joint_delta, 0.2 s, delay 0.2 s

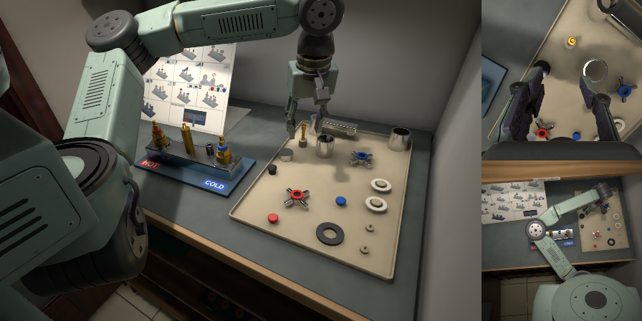R joints -49 113 77 110 74 97 76, 683 -57 98, 14 13 -98, 65 -76 -1, 51. Torso joints 582. Base. Camera 190 -288 403, 61 53 -59, 61 -79 -9

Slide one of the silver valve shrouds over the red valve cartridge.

R586498559440553480496500
